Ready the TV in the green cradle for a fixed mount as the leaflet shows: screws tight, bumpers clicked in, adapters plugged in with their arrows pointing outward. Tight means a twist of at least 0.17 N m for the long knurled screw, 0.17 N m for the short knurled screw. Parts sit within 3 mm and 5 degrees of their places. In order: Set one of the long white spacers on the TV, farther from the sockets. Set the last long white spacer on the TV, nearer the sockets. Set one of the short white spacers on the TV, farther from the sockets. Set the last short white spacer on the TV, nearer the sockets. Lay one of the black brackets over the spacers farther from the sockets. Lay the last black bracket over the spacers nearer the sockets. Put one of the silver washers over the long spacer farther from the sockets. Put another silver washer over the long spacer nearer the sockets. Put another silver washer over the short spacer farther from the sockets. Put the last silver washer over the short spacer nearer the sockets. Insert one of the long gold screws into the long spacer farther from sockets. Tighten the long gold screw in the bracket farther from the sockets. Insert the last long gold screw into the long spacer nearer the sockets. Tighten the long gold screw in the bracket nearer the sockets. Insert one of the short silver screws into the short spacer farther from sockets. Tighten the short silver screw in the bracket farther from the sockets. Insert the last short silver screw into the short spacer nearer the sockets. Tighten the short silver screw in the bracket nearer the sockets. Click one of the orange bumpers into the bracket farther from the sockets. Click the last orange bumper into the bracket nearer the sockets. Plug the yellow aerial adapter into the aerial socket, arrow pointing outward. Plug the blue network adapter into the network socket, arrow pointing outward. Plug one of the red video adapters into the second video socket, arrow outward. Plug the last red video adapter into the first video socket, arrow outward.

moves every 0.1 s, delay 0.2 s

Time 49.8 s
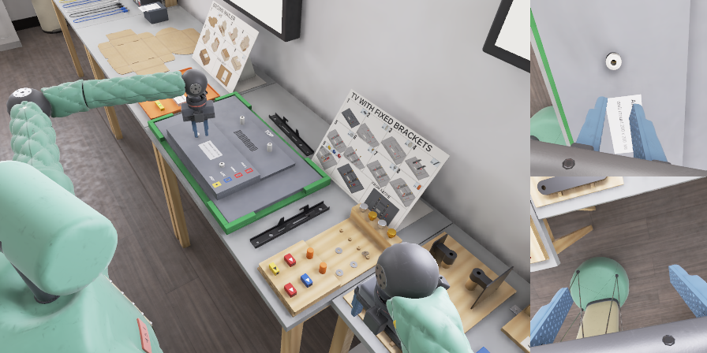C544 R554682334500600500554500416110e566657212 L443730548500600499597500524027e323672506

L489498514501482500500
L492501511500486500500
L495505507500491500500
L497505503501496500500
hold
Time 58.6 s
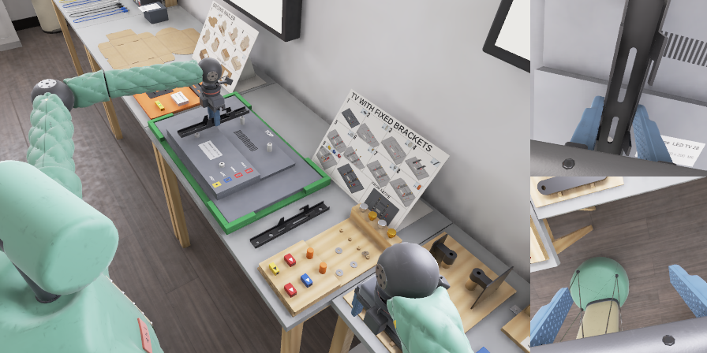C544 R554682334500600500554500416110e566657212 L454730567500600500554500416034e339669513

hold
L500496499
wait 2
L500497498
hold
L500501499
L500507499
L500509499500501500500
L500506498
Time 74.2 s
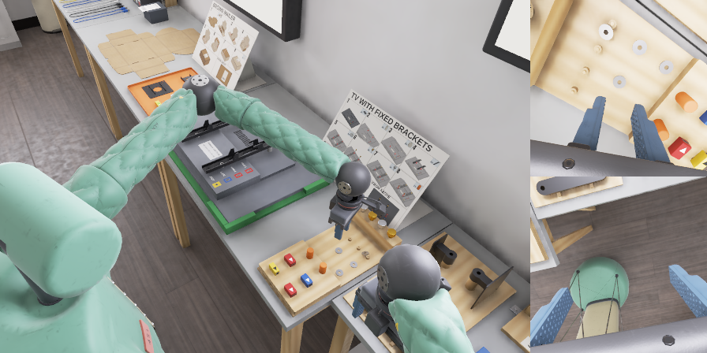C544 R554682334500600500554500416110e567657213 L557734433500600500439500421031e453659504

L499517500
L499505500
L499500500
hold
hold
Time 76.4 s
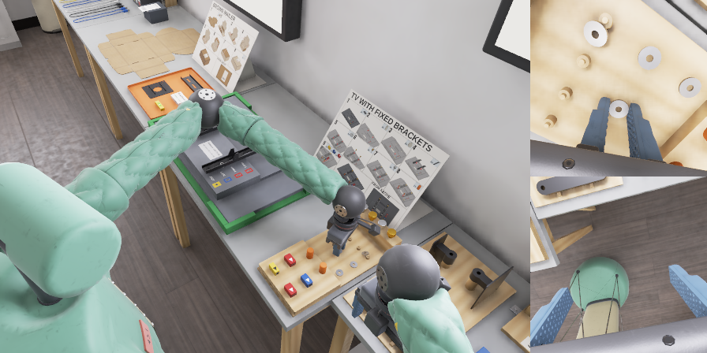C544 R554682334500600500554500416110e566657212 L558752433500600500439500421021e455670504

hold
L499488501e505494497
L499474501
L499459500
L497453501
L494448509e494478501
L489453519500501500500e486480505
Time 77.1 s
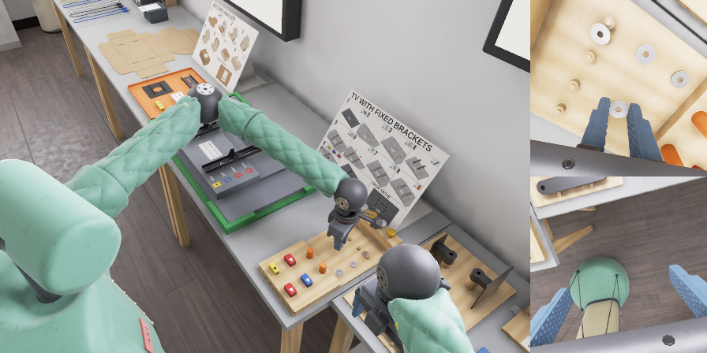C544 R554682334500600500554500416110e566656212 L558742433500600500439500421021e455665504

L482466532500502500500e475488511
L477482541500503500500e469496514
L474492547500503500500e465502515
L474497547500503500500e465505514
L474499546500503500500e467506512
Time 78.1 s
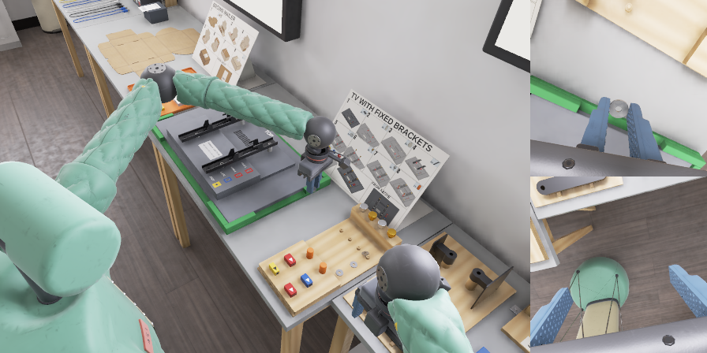C544 R554682334500600500554500416110e566657212 L536722475500600500432500427021e415657518

L474498548500504500500e471503504
L474499548500503500500e472502503
L474498546500503500500e473506503
L474498546501503500500e475505502
L474499547501503500500e477504501
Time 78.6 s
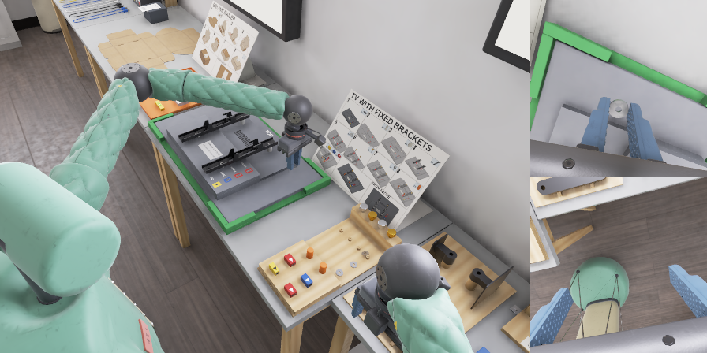C544 R554682334500600500554500416110e566657212 L522722501500600500428500431021e396660521

L474499547500503500500e479505500
L475497546500503500500e481504500
L474498546501503500500e483505500
L473499546501503500500e486505500
L474500546500503500500e487503499
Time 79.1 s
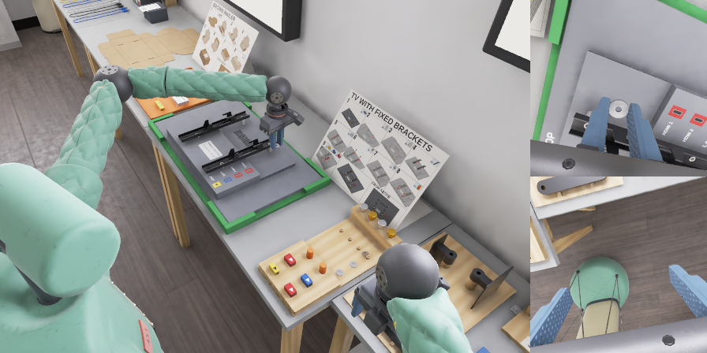C544 R554682334500600500554500416110e566657212 L510722524500600499424500435021e383661522

L475498546500503500500
L475497546501503500500
L474498546501503500500
L474499546501503500500e496503500
L474498546501503500500e499499500
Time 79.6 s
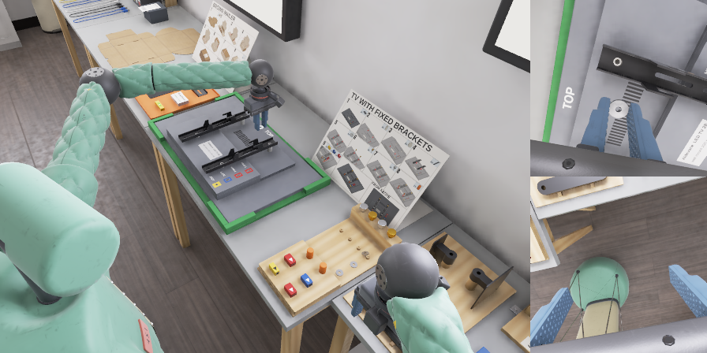C544 R554682334500600500554500416110e566657212 L497722550500600500420500440021e373663521

L475497545500503500500
L476499543500503500500
L479502538501503500500
L485508526
L493513511
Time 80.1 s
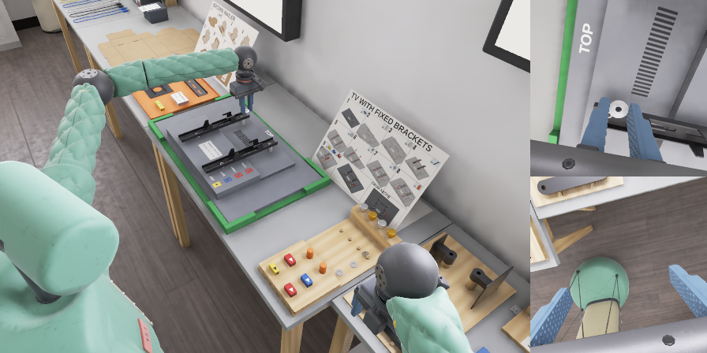C544 R554682334500600500554500416110e566657212 L483722576500600499417500444021e369664521

L498508503
L499501499
hold
hold
hold
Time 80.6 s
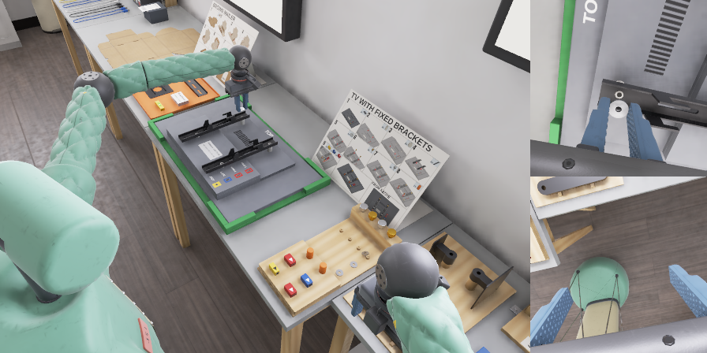C544 R554682334500600500554500416110e566657212 L479727584500600500416500446021e369666521

L500498499
L501497498
L501497497
hold
hold
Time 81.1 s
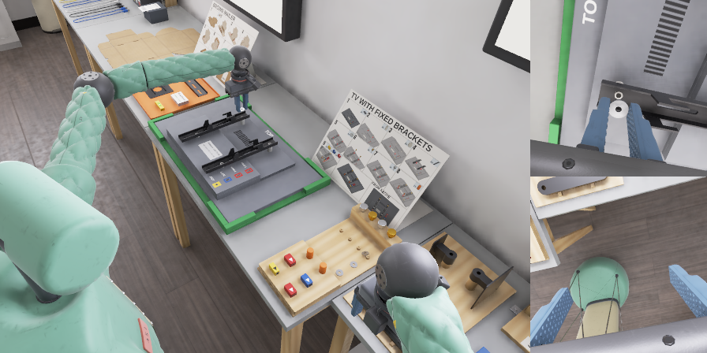C544 R554682334500600500554500416110e566657212 L479727584500600500416500446021e369666521

L500505499
L499513500e510502502
L499515500e508503501
L500513499e508504501
L500509498e508505501
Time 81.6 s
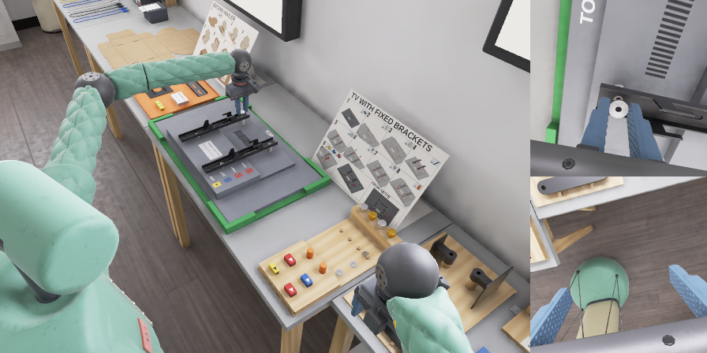C544 R554682334500600500554500416110e566657212 L479731584500600500416500446021e369667521

L500503498e510502502
hold
L499498499500501500510
hold
L500498499
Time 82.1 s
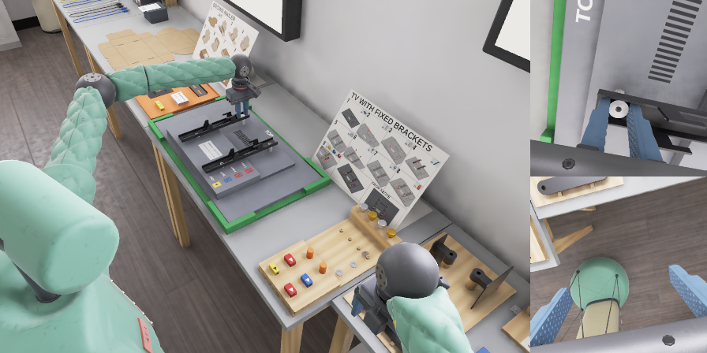C544 R554682334500600500554500416110e566657212 L479735584500600500416500446021e369668521

hold
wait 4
L499497498
hold
hold
hold
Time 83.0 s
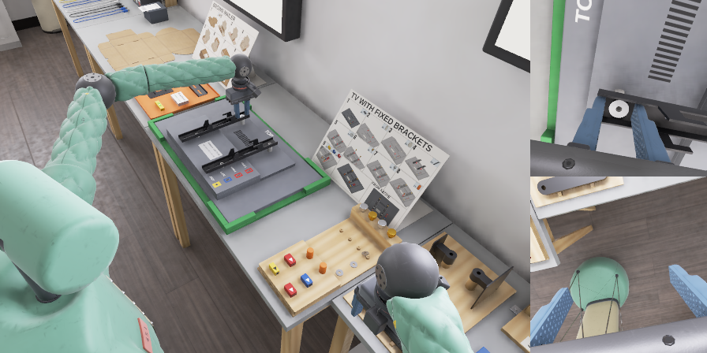C544 R554682334500600500554500416110e566657212 L479735584500600500416500446031e369668521

L500486498
L501474496
L507467485
L514469472
L520480461e510493501
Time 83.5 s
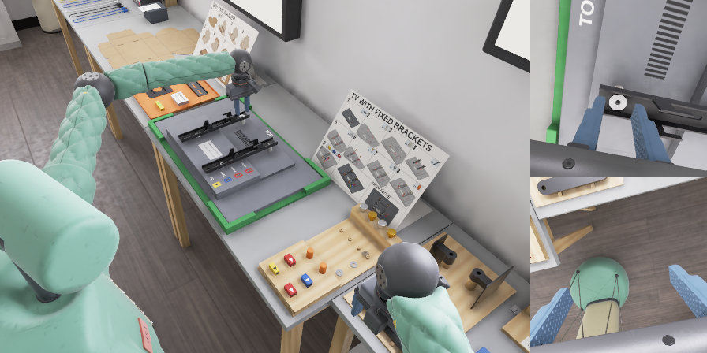C544 R554682334500600500554500416110e566657212 L480728583500600500416500446031e369667521

L524492455e511496501
L527498451e516497502
L527499451e517499502
L526498451e518499502
L525498450e520498502
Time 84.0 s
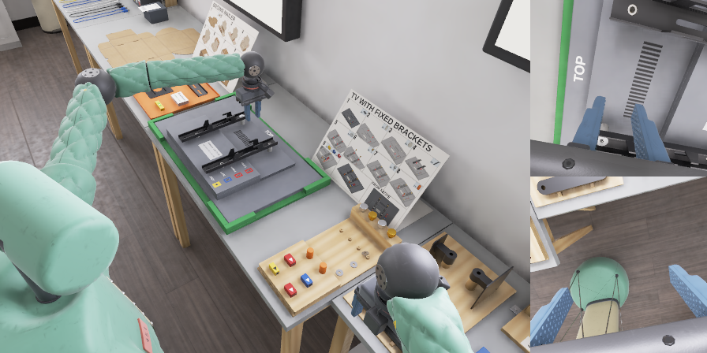C544 R554682334500600500554500416110e566657212 L492722560500600500416500446031e371663521

L525498451e523497502
L527498451
L527498450
L526498451
L526498452e531498501
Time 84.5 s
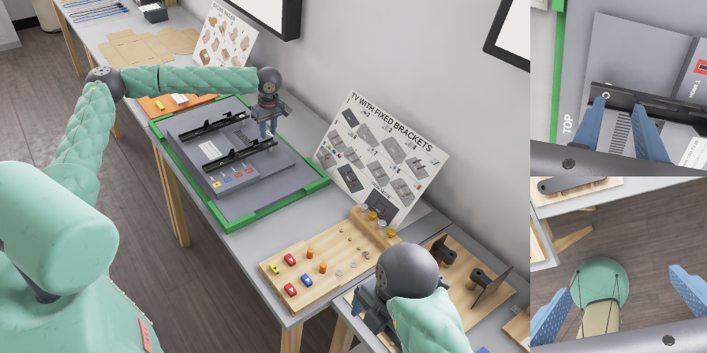C544 R554682334500600500554500416110e566657212 L506722534500600500416500446031e379662521

L526499452e533495500
L525499451e535496499
L525499451e537497498
L526497452
L526498451
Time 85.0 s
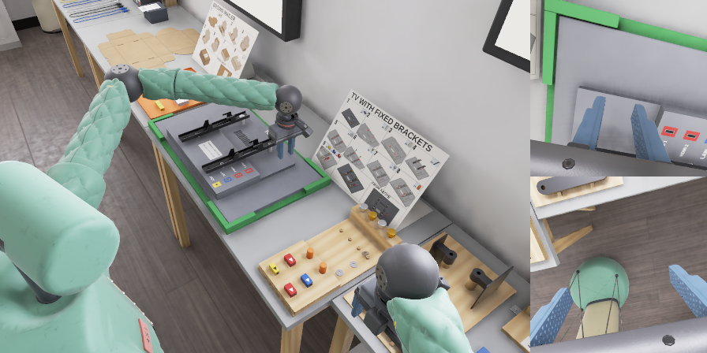C544 R554682334500600500554500416110e566657212 L520722507500600500416500446031e393660521

L525499452
L525499453e543496493
L526499452
L526498452
L525499452e544500489
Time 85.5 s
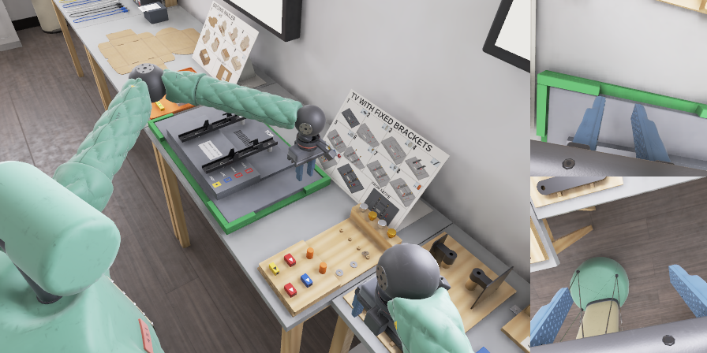C544 R554682334500600500554500416110e566657212 L535722481500600500416500446031e412658519

L524499453e544498487
L525498453e546500485
L525499453e546500483
L525499453e546500481
L525499453e546501479
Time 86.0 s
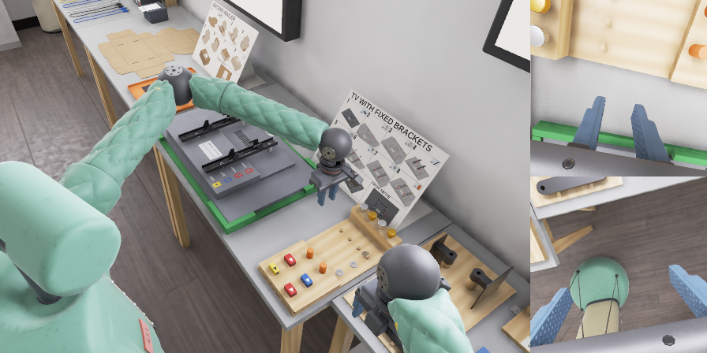C544 R554682334500600500554500416110e566657212 L549722455500600500416500446031e434656513

L524499454e545504478
L524502453e545505476
L522514458e541511477
L518527466e536517479
L510538479e526523485
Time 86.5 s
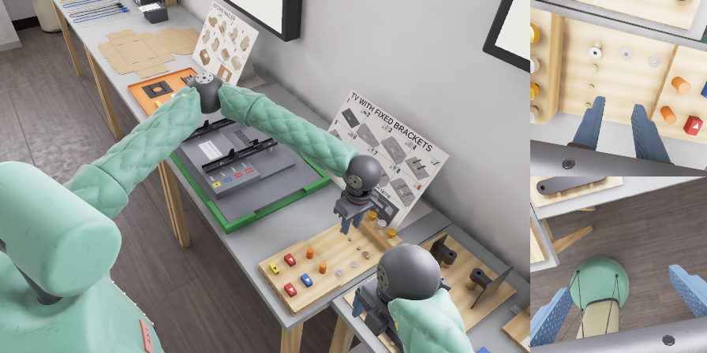C544 R554682334500600500554500416110e566657212 L564725427499600500416500446031e461656499

L504544490e515526492
L500536498
L499523500
L498511500
hold
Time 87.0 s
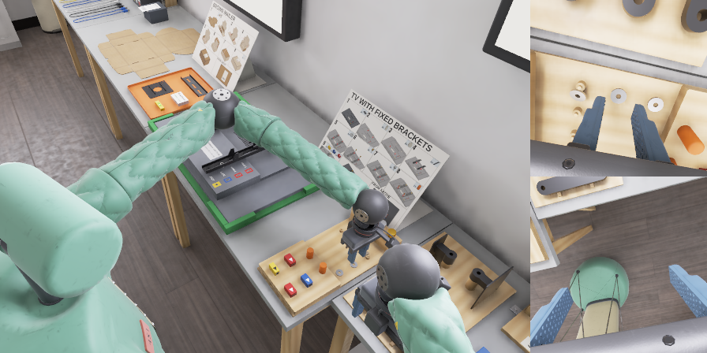C544 R554682334500600500554500416110e567657213 L567743421500600500416500446031e468665496

hold
hold
L499499501
hold
L498499501
L498499502
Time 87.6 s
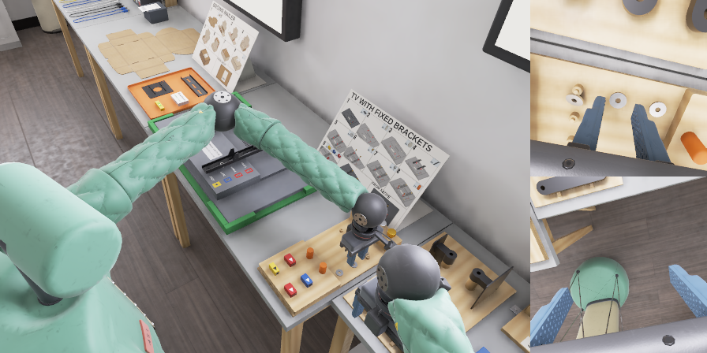C544 R554682334500600500554500416110e567657213 L567745421500600500416500446031e468667495

L498499502
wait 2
L499499500
L499500500
L499507500
L499514499
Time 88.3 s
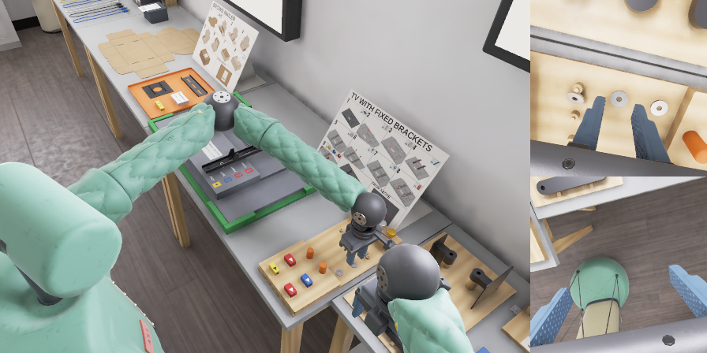C544 R554682334500600500554500416110e566657213 L567746421500600500416500446031e467667496

L499514499
L499509500
L498504500
L498500500
hold
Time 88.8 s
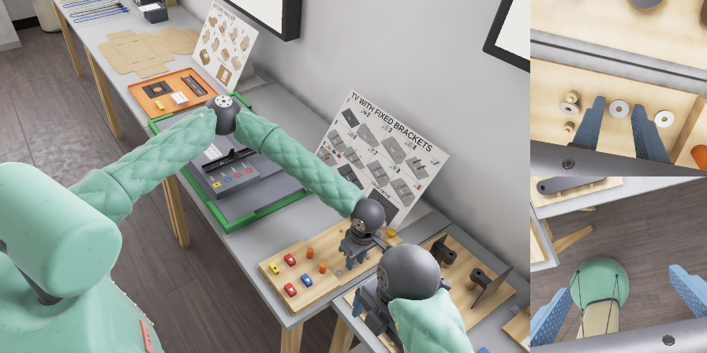C544 R554682334500600500554500416110e567657213 L567752421500600500416500446031e468670495

L498500500500500500486
hold
hold
L499500501
hold
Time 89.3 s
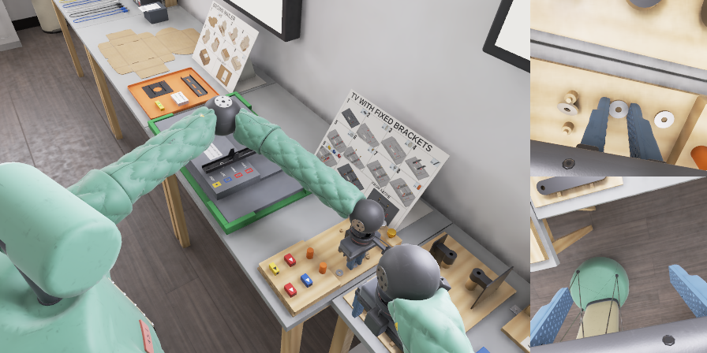C544 R554682334500600500554500416110e567657213 L567752421500600500416500446021e468671496

L499500501500500500495
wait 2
L498488500e504496497
L498475500e501488499
L499459500e500481499
L498451502e498480500
L494448510e493479503
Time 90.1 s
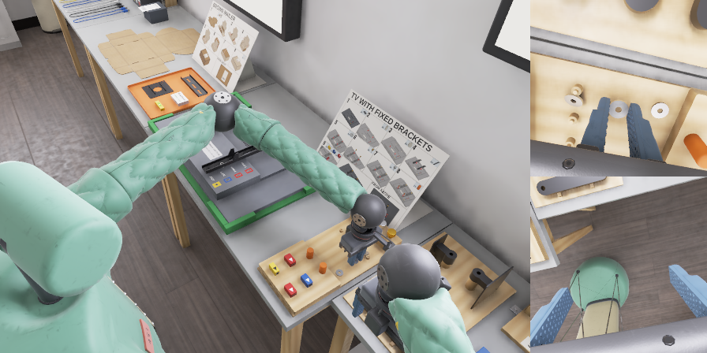C544 R554682334500600500554500416110e566657213 L567742421500600500416500446021e467665496

L489454519e487481507
L482468532e476488514
L477482542
L474492547
L474496548e466504518
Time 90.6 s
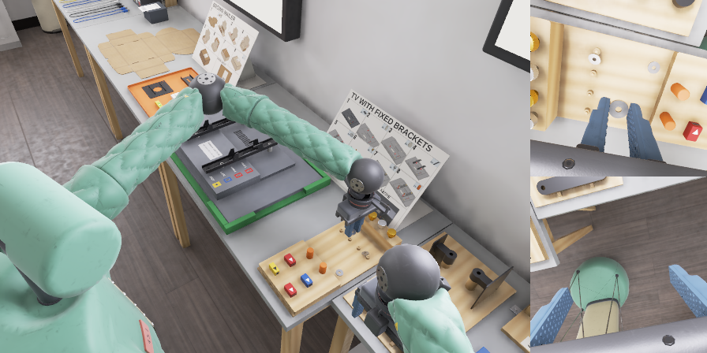C544 R554682334500600500554500416110e567657213 L560723434500600500416500446021e454655503

L474499548e465504517
L474499548e466505515
L474499547e465505514
L474499547e466504512
L474499547
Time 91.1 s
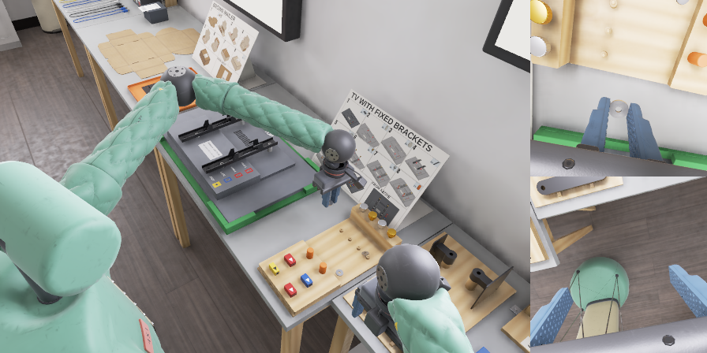C544 R554682334500600500554500416110e566657212 L547722460500600500416500446021e432656513

L474499547
L474499548e469506508
L474499547e471503506
L474498548e472503505
L474499548e471507505
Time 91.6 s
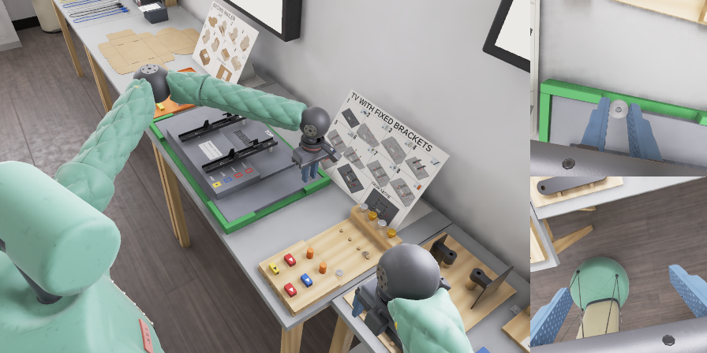C544 R554682334500600500554500416110e566657212 L535722484500600500416500446021e415658518

L474498548e473507504
L475499547e478504502
L475499548e477505502
L475498547e479504501
L475498546e483504501
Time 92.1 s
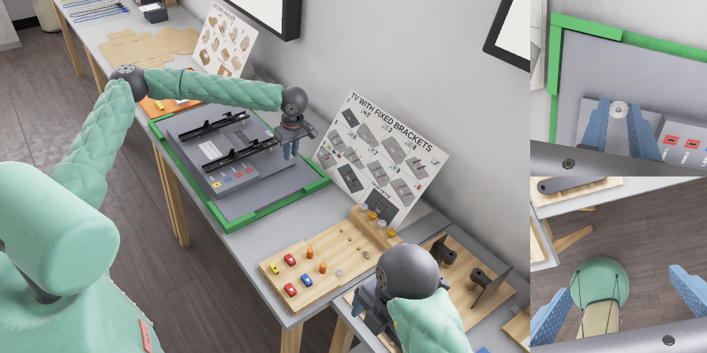C544 R554682334500600500554500416110e566657212 L522722510500600500416500446021e397660521

L474499546e483505500
L476499545e486503500
L478504540e490505500
L485508527e496503500
L492514512e504509501
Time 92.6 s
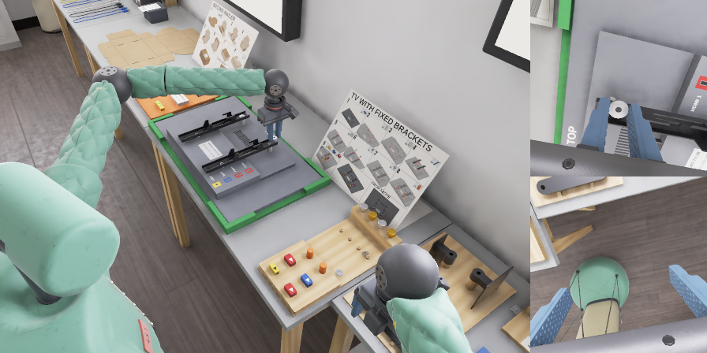C544 R554682334500600500554500416110e566657212 L509722536500600499416500446021e384662522

L498508503e507507501
Le508502501
hold
hold
L499499499
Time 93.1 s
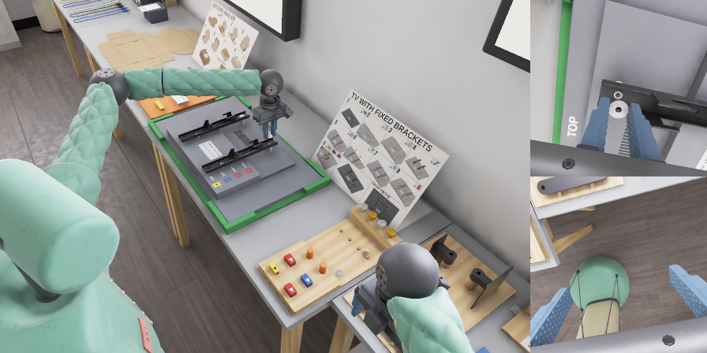C544 R554682334500600500554500416110e566656212 L506727541500600500416500446021e381664522

hold
L500498499
L501497497
hold
hold
hold
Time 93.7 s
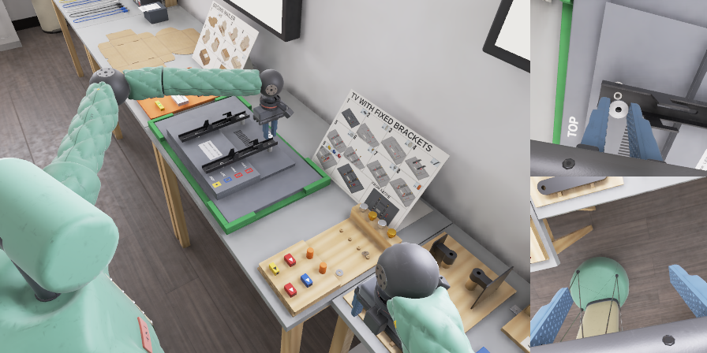C544 R554682334500600500554500416110e566656212 L506727541500600500416500446021e381664522

Re503506504 L499506500e507508500
L499514501
L500516500
L500512499
L499509499
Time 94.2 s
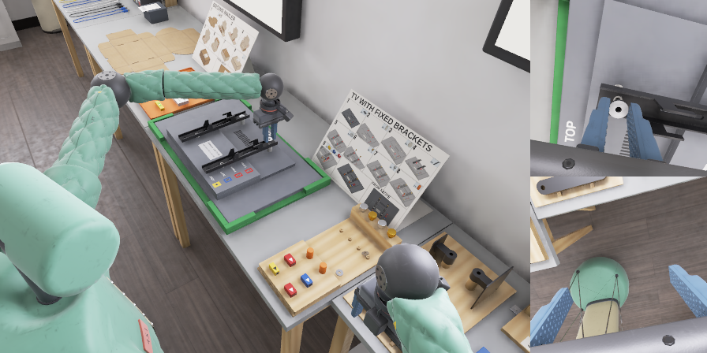C544 R554682334500600500554500416110e566657212 L506731541500600500416500446021e381666522

L499504499
hold
L500499498500500500510
hold
hold
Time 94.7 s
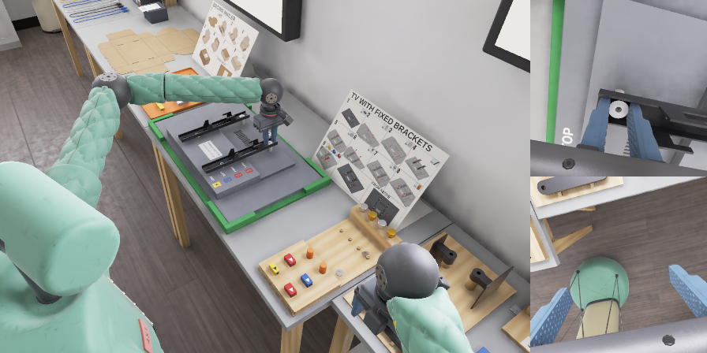C544 R554682334500600500554500416110e566657212 L506735541500600500416500446027e381668522

hold
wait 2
L499486499
L500474497500499500500
L505468485500496500500
L511470471501492500500e514489500
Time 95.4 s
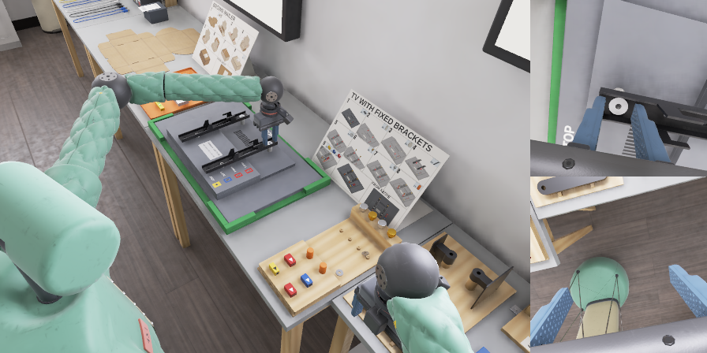C544 R554682334500600500554500416110e566657212 L506732541500600500416500446031e381667522

L516480459501489500500e519489500
L519492452500487500500
L520498449499486500500
L520499448499486500500
L520499448500486500500e531496499
